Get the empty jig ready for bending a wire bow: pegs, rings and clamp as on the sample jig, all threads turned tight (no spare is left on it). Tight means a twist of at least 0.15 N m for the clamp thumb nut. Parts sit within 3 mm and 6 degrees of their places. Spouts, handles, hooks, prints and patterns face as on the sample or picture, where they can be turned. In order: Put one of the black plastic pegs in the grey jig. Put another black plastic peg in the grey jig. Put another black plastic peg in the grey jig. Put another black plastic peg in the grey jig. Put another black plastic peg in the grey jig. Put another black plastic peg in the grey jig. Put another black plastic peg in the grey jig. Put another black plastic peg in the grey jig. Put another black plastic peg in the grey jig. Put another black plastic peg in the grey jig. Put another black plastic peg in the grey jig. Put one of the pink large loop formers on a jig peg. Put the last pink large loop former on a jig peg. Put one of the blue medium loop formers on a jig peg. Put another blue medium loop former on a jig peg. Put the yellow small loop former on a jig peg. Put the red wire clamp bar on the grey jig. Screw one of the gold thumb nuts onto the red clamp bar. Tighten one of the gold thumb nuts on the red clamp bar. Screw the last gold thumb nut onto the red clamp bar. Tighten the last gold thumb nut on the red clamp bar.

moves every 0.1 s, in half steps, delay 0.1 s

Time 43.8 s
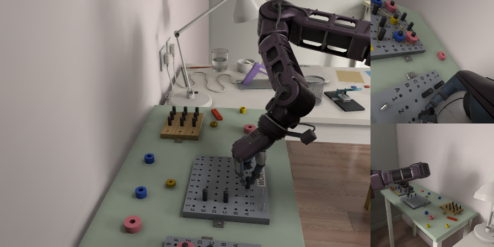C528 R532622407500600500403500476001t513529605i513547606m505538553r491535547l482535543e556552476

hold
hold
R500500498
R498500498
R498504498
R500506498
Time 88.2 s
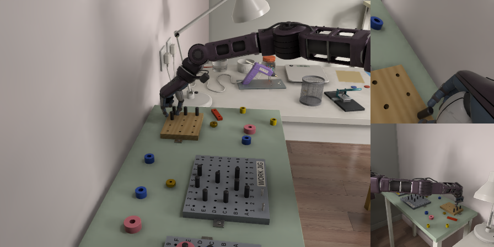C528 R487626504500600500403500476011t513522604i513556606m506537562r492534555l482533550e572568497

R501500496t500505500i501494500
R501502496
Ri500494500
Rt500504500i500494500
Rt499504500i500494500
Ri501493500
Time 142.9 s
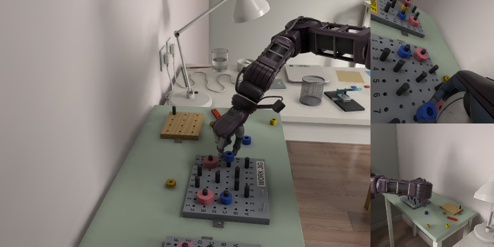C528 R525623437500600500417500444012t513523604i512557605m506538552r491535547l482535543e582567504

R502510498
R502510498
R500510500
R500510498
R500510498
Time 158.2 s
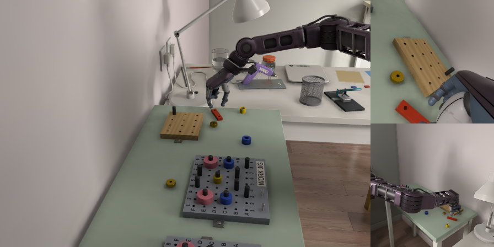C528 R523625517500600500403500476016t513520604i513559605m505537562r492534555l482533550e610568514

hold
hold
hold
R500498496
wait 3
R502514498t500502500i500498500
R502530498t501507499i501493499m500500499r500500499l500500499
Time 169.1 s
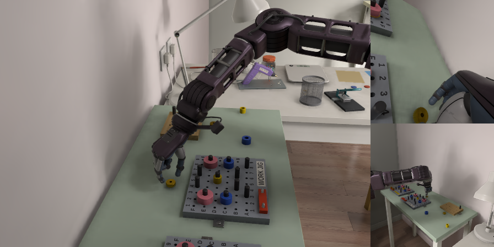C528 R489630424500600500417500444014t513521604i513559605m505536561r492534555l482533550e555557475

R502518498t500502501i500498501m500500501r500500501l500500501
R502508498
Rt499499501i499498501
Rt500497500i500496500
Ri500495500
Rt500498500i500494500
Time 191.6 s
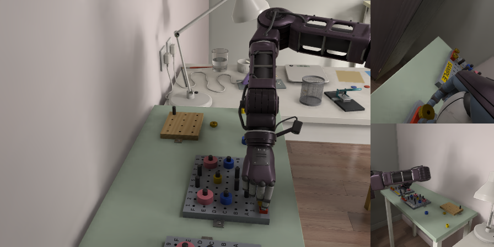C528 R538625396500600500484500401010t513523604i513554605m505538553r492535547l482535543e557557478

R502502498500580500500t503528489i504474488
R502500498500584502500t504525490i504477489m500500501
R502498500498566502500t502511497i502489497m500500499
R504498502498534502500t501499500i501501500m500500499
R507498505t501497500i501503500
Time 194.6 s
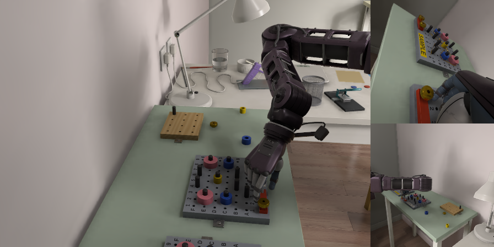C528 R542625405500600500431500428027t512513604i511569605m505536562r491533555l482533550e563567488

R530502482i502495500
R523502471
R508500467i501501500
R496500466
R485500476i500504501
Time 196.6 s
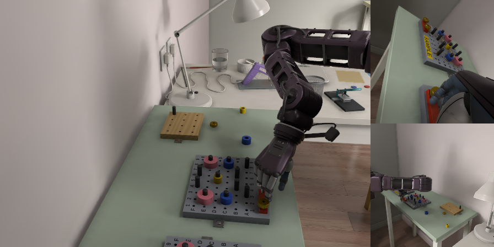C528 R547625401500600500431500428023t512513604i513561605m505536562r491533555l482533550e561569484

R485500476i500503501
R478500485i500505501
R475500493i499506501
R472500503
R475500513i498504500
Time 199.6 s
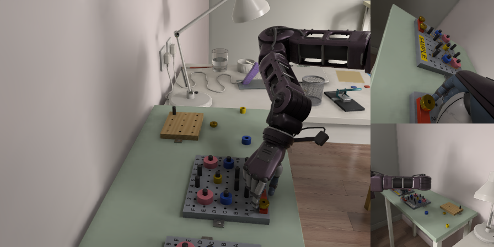C528 R540626401500600500431500427026t512513604i511569605m505536562r491533555l482533550e561568485

R517500522
R524500515i501497500
R531500502i501497500
R531500486i501497500
R525500473i501498500
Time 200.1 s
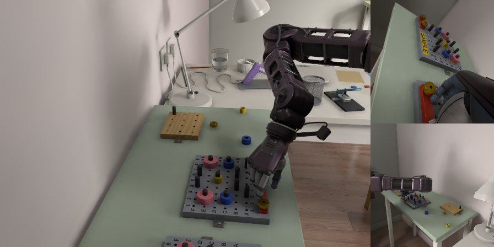C528 R544626405499600500431500428025t512513604i512565605m505536562r491533555l482533550e564569488

R514500466
R502500466i501502500
R490500469i500504501
R481500476i500506501
R474500485
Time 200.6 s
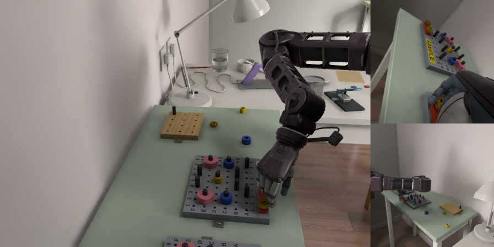C528 R546626398500600500431500427023t512513604i514562605m505536562r491533555l482533550e559570482

R471500497i499506500e496484497
R470498506t500505501i498499500e500482504
R470498500i498500500e498492496
R471500493502490500500i497501500e496492497
R479502496502450500500t501504499i498497499e496456497
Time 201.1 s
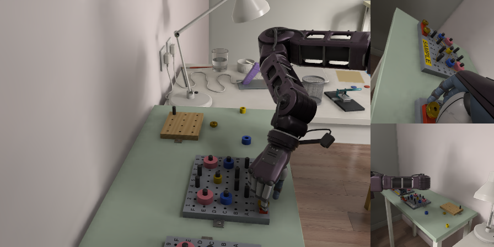C528 R541625396500600500432500426018t512517605i515559605m505536562r491533555l482533550e558568480

R496502498502414498500t500501500i499500500
R500498498498410500500
R498496496498422500500
R496496497498434502500e495510495
R500498498498456500500
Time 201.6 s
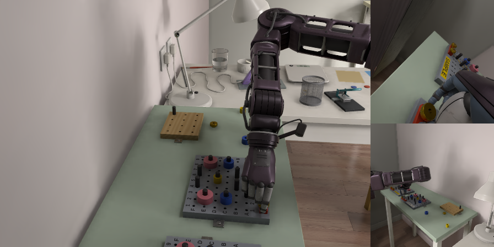C528 R538626396500600501489501401017t512519605i513560605m505536562r491533555l482533550e556557478

R504500500498480500500
hold
hold
hold
hold
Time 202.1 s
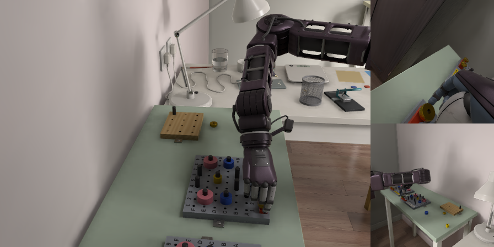C528 R539625396500600500503500400017t512519605i513560605m505536562r491533555l482533550e556559478

R502500498t500506500i500495500
hold
Rt500506500i500495500
Rt500505500i500494500
Rt501510497i501490497
Rt503527489i504474489m500500498r500500498l500501499
R502500498t506540477i508462476m500500497l500500498
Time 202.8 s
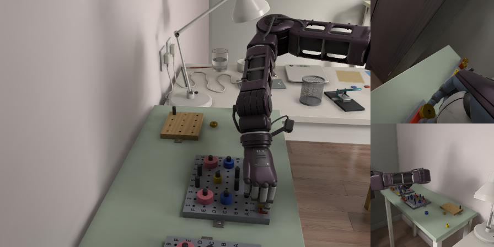C528 R539626396500600500503500400007t512525605i514554605m505536561r491533555l482533549e556559478

Rt507542473i508460472r500500497
R504498498500502500500t507543473i507459472m500500497l501500498
R502498498500516500500m500500497r500500498l501500498
R501498496500530500500t508541473r500500498
R501498496500540500500i509458472m500500497r500500498l500500498
R501498496500542500500
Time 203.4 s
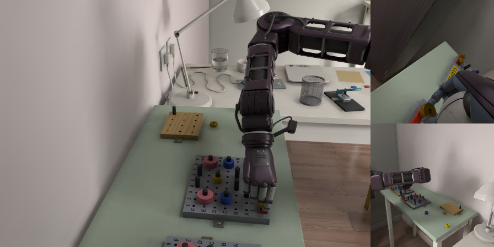C528 R539626396500600500489500401006t509527604i514555605m505536557r492533551l483533546e557556478

R500498496502542500500m500500498r500500498l500500498
R500498496502542500500
R498498496500542500500t515540474m500501498r500501498l500501498
R496496497498540502500
R496496498500532502500t519540474i508459473
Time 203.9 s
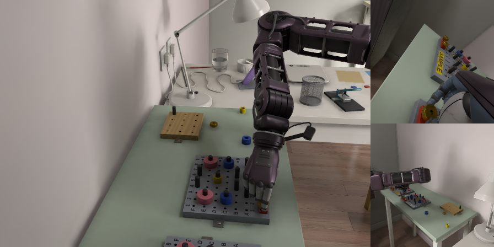C528 R539626396501600500456500410005t503528603i515554605m505537554r492534549l482534544e557560480

R496496498500522502500
R496498498500516500500t520540473i508460473r500501499l500501500
R496498498500516500500
R496496498502516502500
R498496498502516502500t520541472i508460474r500501499
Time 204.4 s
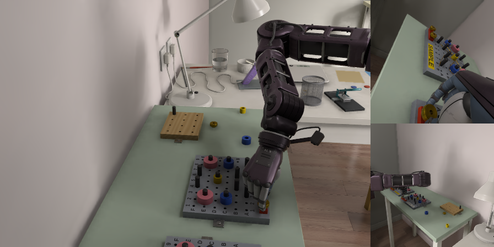C528 R539626396500600500441500419005t505528603i515554605m505537553r492535548l482535543e558564480

R502498498500514500500
R501498496500514500500
R501496496500514500500
R501496496500514500500
R501498496500514500500
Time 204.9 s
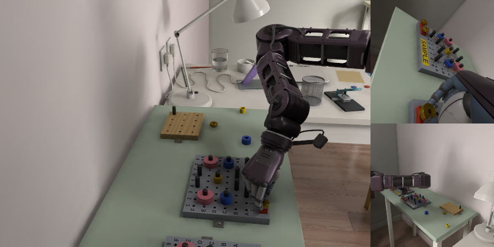C528 R539626396500600500432500427005t506528603i514554604m505537553r492536547l482535543e557566479

R501498496502516500500t519541471i509460474r500501500
R501498496502516500500
R502500498500494500500
hold
hold
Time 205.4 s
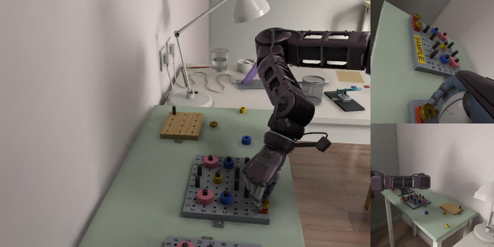C528 R539626396500600500429500429005t507528603i514554604m505537553r492536547l482535543e557567479

hold
hold
R501498496500510500500
R501498496502516500500
R501498496502514500500
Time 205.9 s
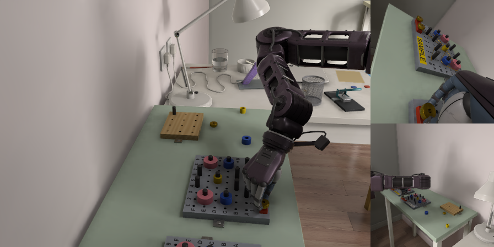C528 R539626396500600500427500432005t507528603i514555604m505537553r492536547l482535543e557568479

hold
hold
Rt516534481i506467483
R501496496t506512496i501488496
Rt500499500i500501500
R502494498t501498500i500504500
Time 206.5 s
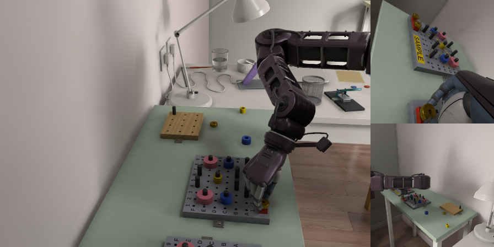C528 R539626396500600500425500434008t505526603i514555605m505537553r492536547l482535543e557568478

R502482500t502496500i500506500
R500466502t504495500i500503500m500499502r500500501l500500501
R498456514500498502500t504491500i500506500m500499504r500498502
R494456533500496500500t504493501i499502501m500500505r500499502l501498503
R488470564500494500500t503496501m500500505r500498505l500499503e544458559
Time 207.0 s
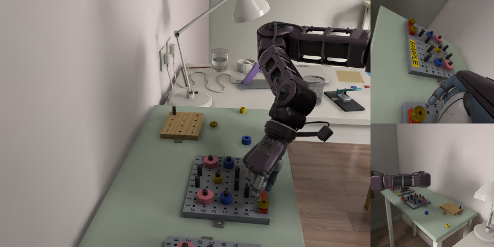C528 R538618399500600500426500433020t510517604i514562605m505536556r492535549l482534544e559562482

R485486591500492500500t502499501m500500505r500500504e566468581
R483496607500492500500t502500500m500500504r500499503l500500501e579476583
R481500611500492500500r500500502l500500501e584486576
R479498609502492500500r500499503l501499503
R479500609502492500500r500500502
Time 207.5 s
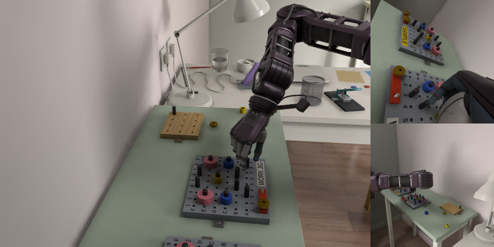C528 R534616422500600500430499429020t512516604i513562606m505537562r492534553l482534547e573557498

R479498609500490500500r500500502
R481500609500490500500l500500501
R481498609502490500500
R481500609502490500500
R479500609502490500500
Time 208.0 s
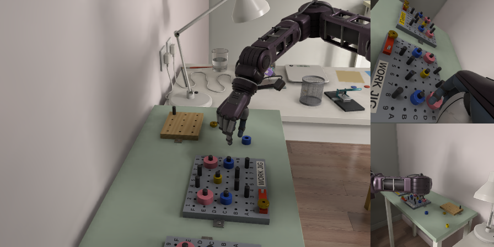C528 R529616453500600500436500423020t512516604i513562606m505537562r492534556l482533550e594557510

R479500607502490500500
R481498607502490500500e521508507
R481498607500492500500e513506504
R481498609500492502500e502508502
R481502607502490502500e490510497
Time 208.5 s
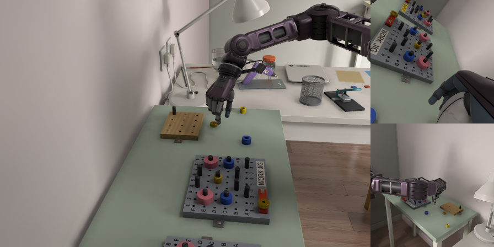C528 R523616481500600499442499418020t512516604i513562606m505537562r492534556l482533550e599560512

R482514599502490502500
R486528580502492500500
R492542549
R496544521502496500500
R498528502
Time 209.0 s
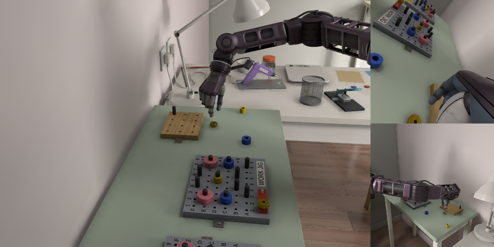C528 R520623498500600499447500415021t512516604i513562606m505537562r492534556l482533550e594565510

R500510500
hold
R502498498
hold
R500506496t500502500i500496499
R498520498t501507499i501491498m500500499r500500498l500500499
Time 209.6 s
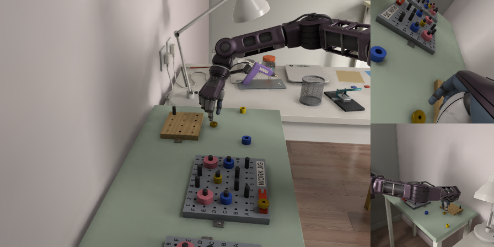C528 R520625498500600500448500415020t512516604i513561605m505537562r492534556l482533550e593566510

R496532499t500502500i500497499m500500501r499500500l501500500
R498532498t500505499i500495499m500500499r500500499l500500499
R500524496t499502501i499499501m500500501r500500501l500500501
R502512498t500502501
R502506498t500500501i500504501
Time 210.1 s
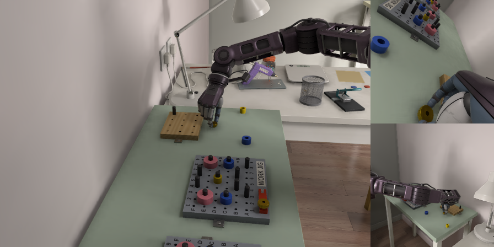C528 R519632498500600500448500415012t512521604i513555605m506537562r492534555l482533550e592569509

Rt501502499i501498499
Rt501510498i501491498m500500498r500500498l500500498
Rt501513497i501487497m500500497l501500498
Rr500500497
Ri502489497m500500497l501501498
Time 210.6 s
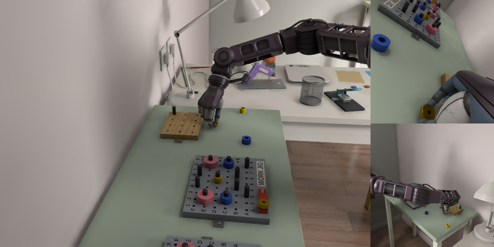C528 R520632498500600500448500415009t513524604i513554605m506537560r492534554l482533548e592569509

Rm500500497r500500498
Rr500500498l500500498
Rm500500497r500500498l500500498
R502488498
R502468498m500500498r500500498l500500498
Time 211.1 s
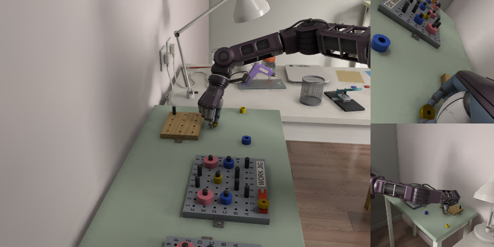C528 R520632498500600500448500415009t512523604i513554605m506537556r492534551l482534546e592569509

R501446494500496500500m500500498r500500498e502470504
R504428487500488500500
R508432465500484500500
R516452432500480500500m500501499r500501498l500501499
R523474407500478500500
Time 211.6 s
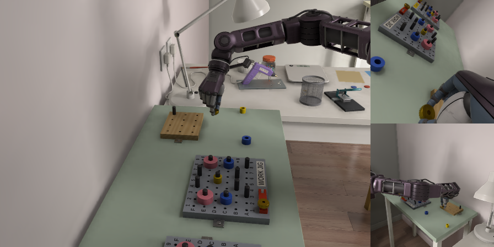C528 R521618491500600500456500410009t512523604i513554605m506537554r492534549l482534544e593562510

R525488392500476500500
R527496388500476500500
R526498386500476500500r499501499l500501499
R527500388498476500500
R527500388498476500500
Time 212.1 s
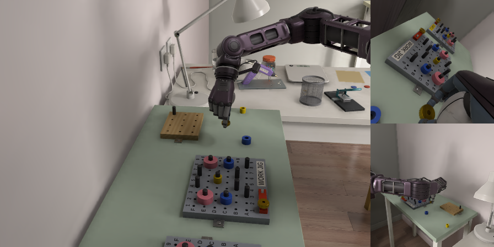C528 R527616464500600501476500403010t512523604i513554605m506538553r491535547l482535543e592562509

R527500388500476500500
R528498386500474500500
R526498386500476498500
R527498388498476498500
R527500388498476500500
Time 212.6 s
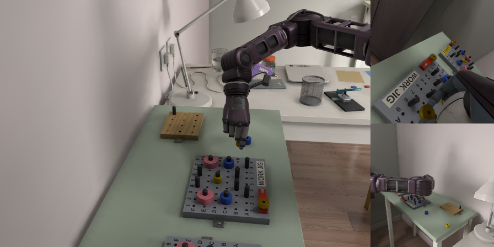C528 R534616436500600500497500400010t512523604i513554605m506538553r491535547l482535542e580562503

R527500388500476500500
R527502388500476500500
R525508394500476500500
R520518417498480500500
R514528450498488500500
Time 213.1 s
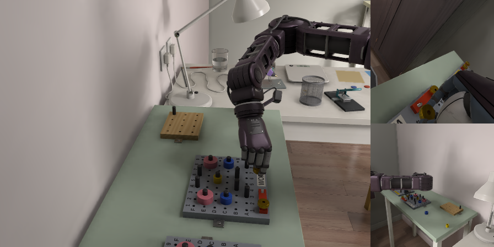C528 R540618411500600501517500401010t512523604i513554605m506538553r491535547l482535542e565564490

R505528477500494500500
R503516494
hold
R502500498
hold
Rt502512497r500501500
hold
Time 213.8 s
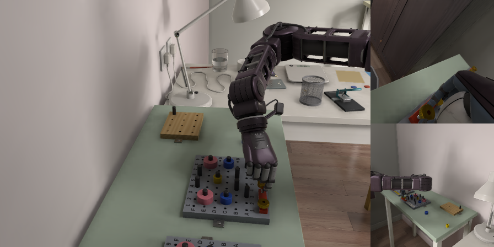C528 R540622408500600500520500402010t512523604i513554605m506538553r491535547l482535542e563566488

R502500498
R502504498
R502508498
R500512498
R500510498
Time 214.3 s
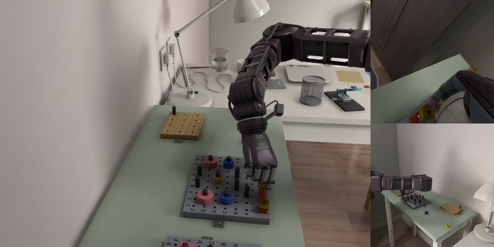C528 R540623408500600500520500402010t513524604i513554605m506538553r491536547l482535542e563567487

R502508498
hold
hold
hold
R500500498500534502500t502519494i502482494r500500501l500500501
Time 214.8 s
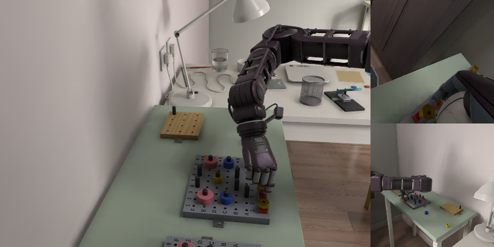C528 R540625408500600500520500402010t513523604i513554605m506538553r491536547l482535542e563568487

R500500498500568502500t503528488i504474488
R502500498500586500500t504528488
R502500498500582500500t503522492i504479492
R502498500498554500500t501507498i500493498
R504496503498524500500t501498500i498501500
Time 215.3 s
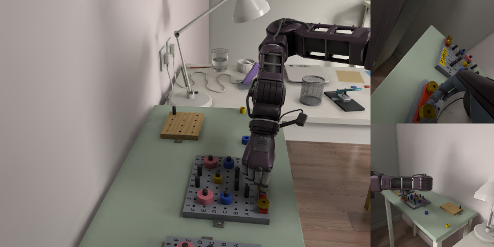C528 R540625408499600500462500407008t511524604i517554605m506538553r491536548l481535543e567565492

R507498507t502496500i496503499
R505498509t502494500i499504499
R498500518t500489500i499509499m500499504r500500501l501498502
R491500525t500492500i499508499m500499506r500498505l500499502
R491500529i499505500m500499506r500499504l501498504
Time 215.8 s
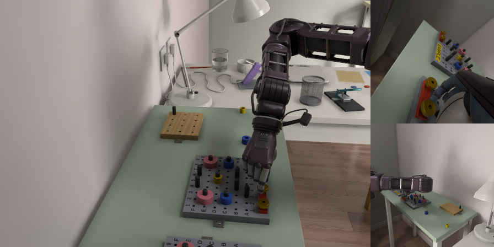C528 R540625412500600500460500408024t513515604i513567605m506537556r491536549l482534545e570565495

R497498529m500500505l500500503
R507500525i500498500m499500504r500499503
R515500520i501496500l500500501
R526500511i501494500r500499503l500500501
R531500502i502494500l500500501
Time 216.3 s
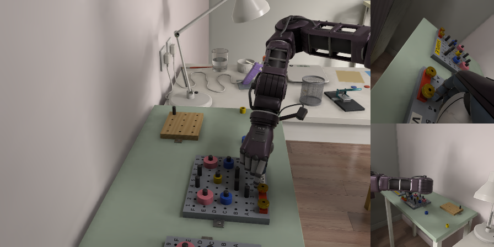C528 R542625418499600500459500409027t513513604i511570605m505536562r492534554l482533548e575564499

R533500488i503494500l500500501
R529500476i502498501
R516500468
R502500468i500502501l501500501
R491500473e475494479
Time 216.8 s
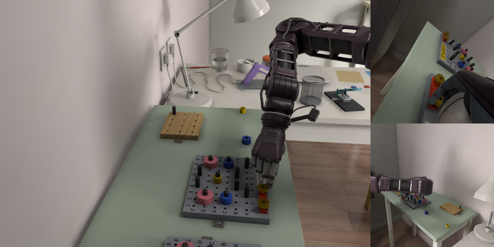C528 R547625414500600500460500408023t513513604i514561605m505536562r492534555l482533549e573566498

R481500480i500505500e480494482
R476500487i499505500l500499501
R473500497i498505500
R473500507i498503500
R476500515i498500500
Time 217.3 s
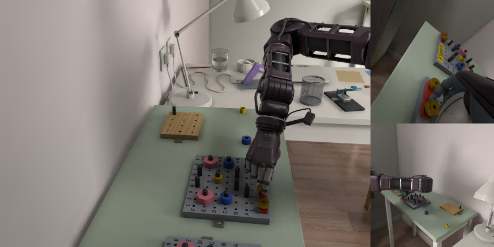C528 R542625411500600500460500408026t513513604i514568606m505536562r492534555l482533550e570565495

R487500522
R497500525i499497499
R507500523
R515500520i500494499
R526500513i501494500
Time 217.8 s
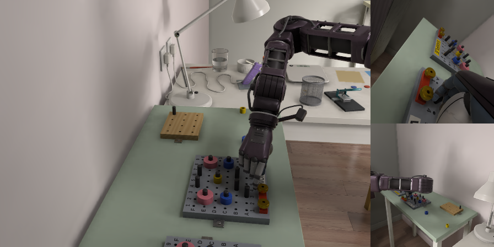C528 R540625417500600500460500408027t513513604i511570605m505536562r492534555l482533551e573564497

R531500504
R533500488
R525500477
R514500470i501501501
R502502468i501503501
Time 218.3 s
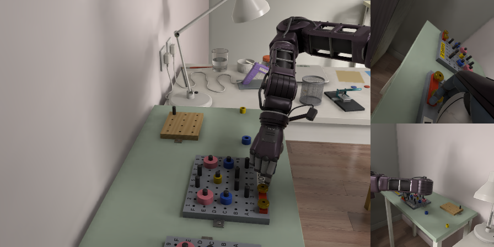C528 R547625415500600500460500408023t513513604i513561605m505536562r492534555l482533551e574566499

R490500471
R481500478i500506500
R476500487i499506500
R473500497i498506500e491490493
R473500507e498488500
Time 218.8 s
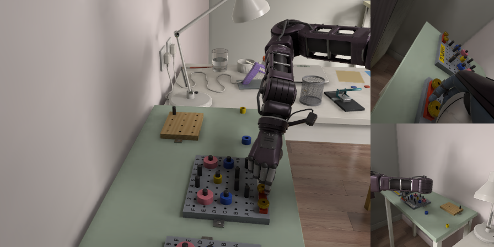C528 R543625411500600500460500408026t513514604i514567605m505536562r492534555l482533551e570566495

R476500517i498501500e505486505
R487500522e511492511
R495500525i499497500
R507500523
R517500522i500495500
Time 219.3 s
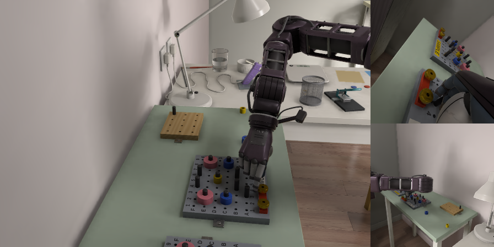C528 R540625416500600500460500408027t513513604i511570605m505536562r492534555l482533551e573564497

R526500513i501494500
R531500502i502493500
R533500488i502494500
R527500476
R516500468i501500500
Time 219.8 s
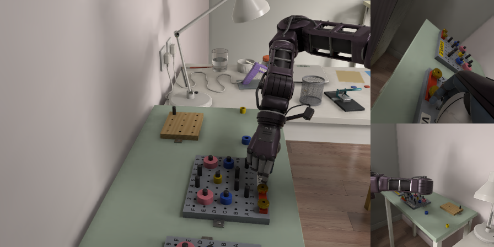C528 R546625417500600500460500408023t513513604i513562605m505536562r492534555l482533551e576565500

R502500468i501502500
R491500473i500503500
R481502480i500504500
R476500489i499506500
R471500497i498506500
